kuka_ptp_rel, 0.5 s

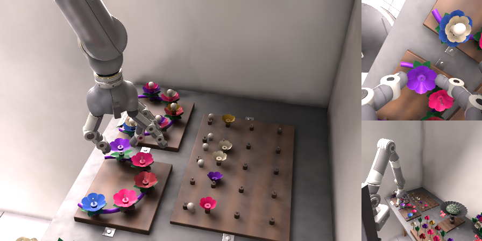R joints 29 24 16 135 -24 24 13, 435 -88 877, 4 -1 -100, 96 -27 4, 43, tips 0 -35 176, 30 99 175, 0 32 178, -30 98 175. Torso joints 776. Base. Camera 125 -850 1565, 43 67 -61, 84 -54 0

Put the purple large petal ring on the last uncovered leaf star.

PTP_REL {A1 -0.64, A2 0.81, A3 -0.69, A4 0.06, A5 -0.36, A6 -1.07, A7 0.90}
GRIP(28.4)
SET_middle({middle_x 0.0, middle_y 1.0, middle_z 0.4})
